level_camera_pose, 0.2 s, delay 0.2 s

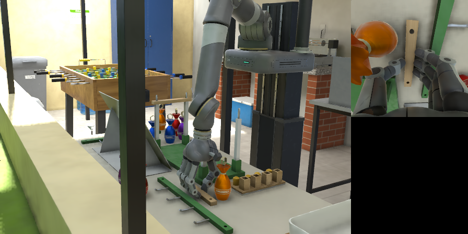R 85 528 1193, -3 100 -2, -89 -4 -46, 19, tips 0 -22 174, 30 21 178, 0 21 177, -30 20 178. Base. Camera 551, 0 23 97, 100 -1 0
R521632548497600498411496454019t500500500i500500500m500500500r500500500 B500500500

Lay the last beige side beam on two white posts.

R521628548496600498411496454003t500522491i500487496m500489496r500487495
